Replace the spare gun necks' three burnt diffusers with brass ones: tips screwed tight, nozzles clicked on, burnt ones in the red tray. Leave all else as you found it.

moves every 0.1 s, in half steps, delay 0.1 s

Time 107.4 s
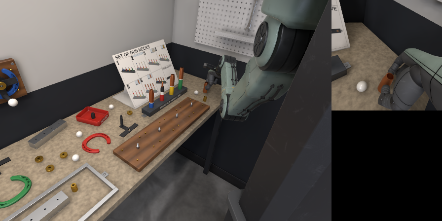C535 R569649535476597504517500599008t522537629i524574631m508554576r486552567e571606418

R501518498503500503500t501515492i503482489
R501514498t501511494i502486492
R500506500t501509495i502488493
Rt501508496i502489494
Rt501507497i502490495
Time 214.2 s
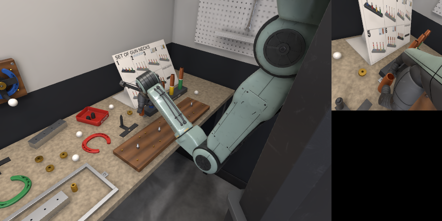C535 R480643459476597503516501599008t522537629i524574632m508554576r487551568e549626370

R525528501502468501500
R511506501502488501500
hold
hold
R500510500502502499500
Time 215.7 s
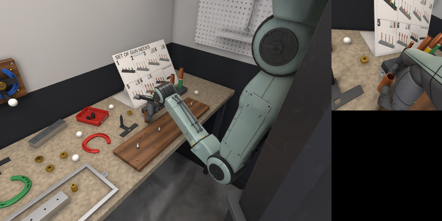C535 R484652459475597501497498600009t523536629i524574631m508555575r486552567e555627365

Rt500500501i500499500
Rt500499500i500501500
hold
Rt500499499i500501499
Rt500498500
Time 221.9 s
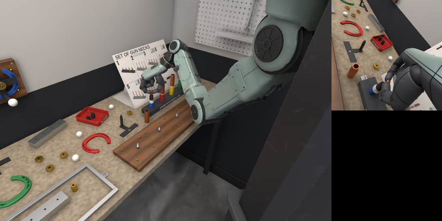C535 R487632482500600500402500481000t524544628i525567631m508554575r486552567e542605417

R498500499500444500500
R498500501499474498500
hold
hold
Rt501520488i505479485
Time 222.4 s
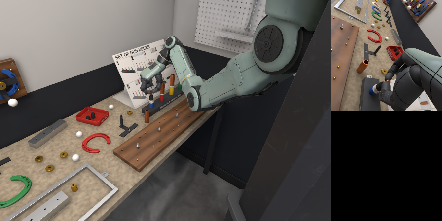C535 R487632482500600500410500457000t524544629i525567631m508554575r486552567e539599422

R498500501500500500500t500507497i501492496
Rt500499500i501500500
Ri500501500
Rt500499500
Rt500499500i500501500
Rt500497500i500503500
Rt499494499i499509499m500499504r500499504
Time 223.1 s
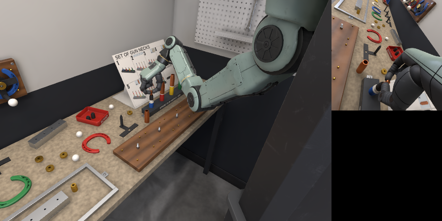C535 R487631482500600500410500457001t525541629i525568631m508554575r486552567e539599422

Rt498494499i499507499m500498508r500498506
Rt498497500i499504500m500498509r500499506
R501502498t499501500m500499509r500499507
R502506487500506500500i500499500m500500506r500499506
R501510475500510500500m500501504r500499505
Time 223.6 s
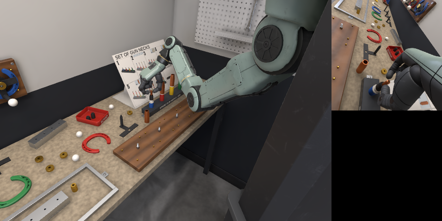C535 R487632481500600500409500458008t523536628i524575631m508552586r487550575e540601421

R494508471500510500500t500501500m500501502r500499503
R484502473500512500500
R475500480500512500500m500500501
R469502488500510500500
R463500496500510500500
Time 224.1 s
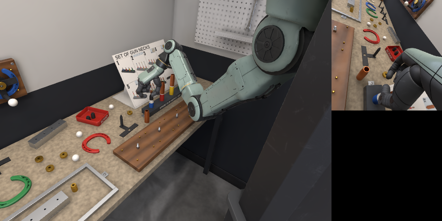C535 R484633475500600500406500467007t523537628i524575631m508552589r487548579e540606415

R466500504500512500500
R476500519500512500500
R488498531500512500500t499501500
R502498529501510502500t496502500
R513500523501510502500t493502500
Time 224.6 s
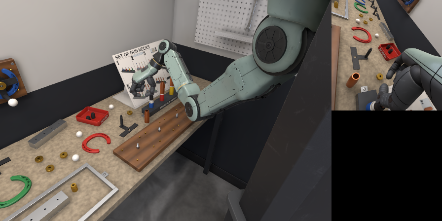C535 R477633477501600500402500480007t529537629i524575631m508552589r487548579e537605415

R518502520500508500500t491500500
R520502519500508500500t490498501
R524500518498508501500t488497501
R523500514498508501500t488498500
R521500508500508500500t487497500
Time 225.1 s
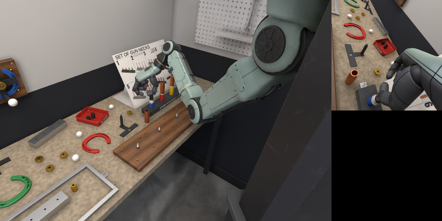C535 R481633479500600500401500489004t527540628i524575631m508552589r487548579e540607413

R517500501500510500500t487496500
R509500495498510501500
R499500490498510501500t492496500
R481500493500510500500t495496501
R468500499500510500500t498497500
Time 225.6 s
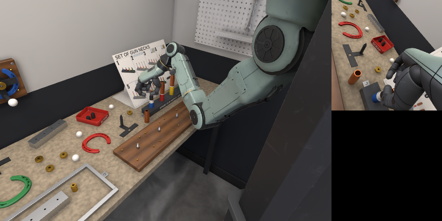C535 R483633477500600500400500500006t517538628i524575631m508552589r487548579e542610409

R465498508498510501500t500499500
R468500518498510501500t502501500
R484500530500510500500t502502500
R498500536502510499500t500504499
R509502531500510500500t497505498
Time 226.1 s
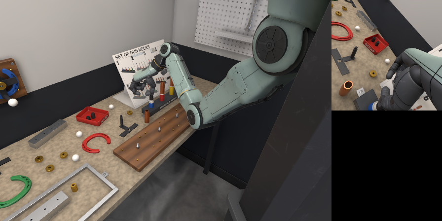C535 R476633480500600500401500512011t524533631i524575631m508552589r487548579e539609410

R514502521500508500500t494507497
R521502515500508500500t492507497
R524502512498508501500t491506497
R524502510498508501500t490504498
R523502508500508500500t489501499
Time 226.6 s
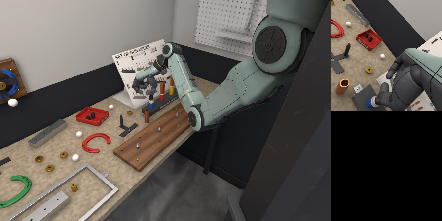C535 R479633481500600500403500522004t527541627i524575631m508552589r487548579e541611408

R524500503500508500500t489498500
R520500498498508501500t489496501
R508500493498510501500t490495501
R495500491498510501500t492494502
R480500497498510501500t495494502
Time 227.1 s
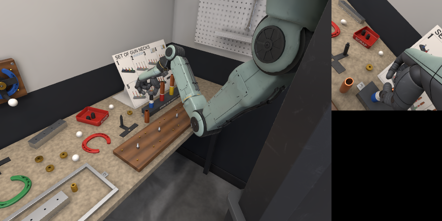C535 R482633479500600501406500533003t518541627i524575631m508552589r487548579e543614403

R472500510498510501500
R471500521500510500500t501497501
R477500528500510500500t502500500
R492500531500510500500t502501499
R510500535500510500500t500503499
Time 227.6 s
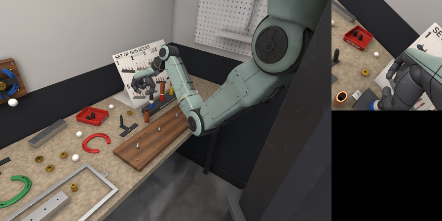C535 R476633482500600499409501542011t519534630i524575631m508552589r487548579e539612404

R520502525500510500500t497504498
R525502514500510500500t494505498
R527502507500508500500t492505498
R530502504501508502500t491503498
R529502500499508502500t490502498
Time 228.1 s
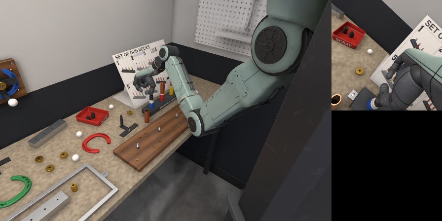C535 R479633484500600500415500553006t527539628i524575631m508552589r487548579e541614402

R527502499498508501500t489499499
R522500496498508501500t489497500
R517500493498510501500t489496500
R504500491500510500500t490495501
R490500493500510500500t492495501
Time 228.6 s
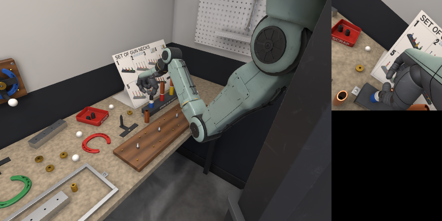C535 R482633481500600500422500562003t521541626i524575631m508552589r487548579e542616398

R481500506498510501500t495495501
R476500519498510501500t498497501
R479500529500510500500t501499500
R487500533500510500500t502501500
R505500530500510500500t502501499
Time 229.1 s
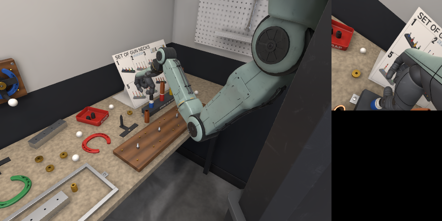C535 R477633485500600500429501570009t518535628i524575631m508552589r487548579e538614401

R521500529501510502500t500502499
R521500523
R515502516500500500500t494503499
hold
R512502511t491504498
